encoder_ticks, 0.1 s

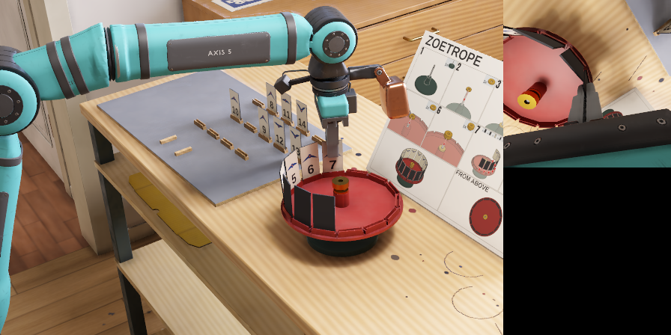R joints 10 13 81 0 85 9, 781 -123 125, 0 0 -100, 33 95 0, 1. Camera 178 -1332 888, 30 81 -51, 92 -39 -8
2157,2195,2975,2045,3020,2156,1

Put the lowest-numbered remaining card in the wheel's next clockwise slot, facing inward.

2156,2175,3002,2045,3013,2038,0
